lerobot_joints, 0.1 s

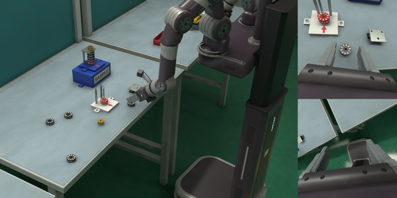R joints 23 -12 42 144 -68 -23 -124, 268 -187 1059, 36 24 -90, -12 -95 -30, 94. L joints 68 17 95 66 108 50 3, 317 390 900, 77 -3 -64, -4 -100 1, 55. Torso joints 828. Base. Camera -663 1607 1925, 50 -67 -55, -80 -61 2
{"right_j1.pos": 22.9, "right_j2.pos": -12.0, "right_j3.pos": 42.5, "right_j4.pos": 143.9, "right_j5.pos": -68.0, "right_j6.pos": -23.2, "right_j7.pos": -123.8, "right_grip.pos": 100, "left_j1.pos": 67.8, "left_j2.pos": 17.0, "left_j3.pos": 94.8, "left_j4.pos": 66.4, "left_j5.pos": 108.2, "left_j6.pos": 49.8, "left_j7.pos": 2.7, "left_grip.pos": 58, "t1.pos": 828.3, "forward.pos": 0.0, "left.pos": 0.0, "turn_left.pos": 0.0}

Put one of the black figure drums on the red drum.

{"right_j1.pos": 22.8, "right_j2.pos": -12.0, "right_j3.pos": 42.5, "right_j4.pos": 144.0, "right_j5.pos": -68.0, "right_j6.pos": -23.2, "right_j7.pos": -123.7, "right_grip.pos": 100, "left_j1.pos": 67.7, "left_j2.pos": 18.0, "left_j3.pos": 94.7, "left_j4.pos": 65.5, "left_j5.pos": 108.3, "left_j6.pos": 50.0, "left_j7.pos": 2.7, "left_grip.pos": 58, "t1.pos": 828.2, "forward.pos": 0.1, "left.pos": 0.0, "turn_left.pos": 0.0}
